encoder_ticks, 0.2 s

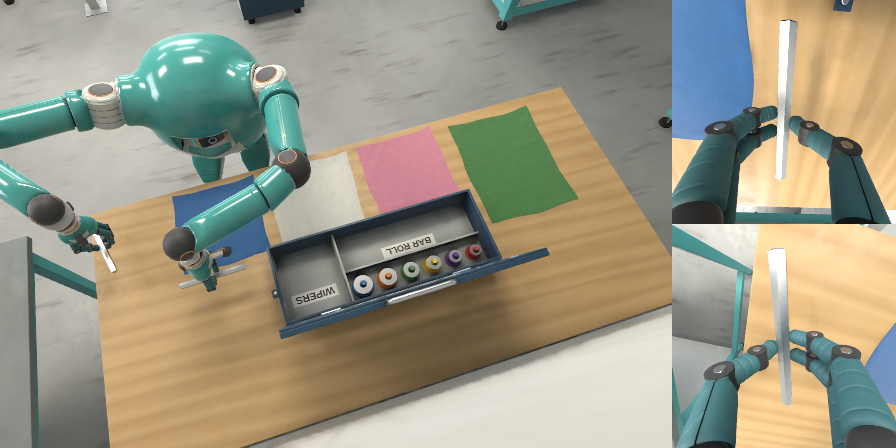R joints 137 93 -97 119 -72 86 114, 445 -289 83, -1 -1 -100, -46 89 0, 10, tips 0 -14 145, 12 13 146, -12 13 146. L joints 131 40 -81 73 -77 93 73, 576 22 94, 1 0 -100, 98 20 1, 10, tips 0 13 145, 12 -14 146, -12 -14 146. Torso joints 343. Base. Camera 928 330 1180, -39 3 -92, 12 99 -2
3606,3111,944,3399,1234,3026,3348,10,0,-14,145,12,13,146,-12,13,146,3534,2508,1126,2884,1177,3104,2880,10,0,13,145,12,-14,146,-12,-14,146,343,0,0,2048

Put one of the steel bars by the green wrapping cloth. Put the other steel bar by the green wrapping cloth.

3620,3096,963,3394,1253,3049,3326,0,0,3,137,12,-2,140,-12,0,140,3549,2528,1136,2911,1190,3121,2888,0,0,-4,137,12,0,140,-12,-1,141,343,0,0,2048
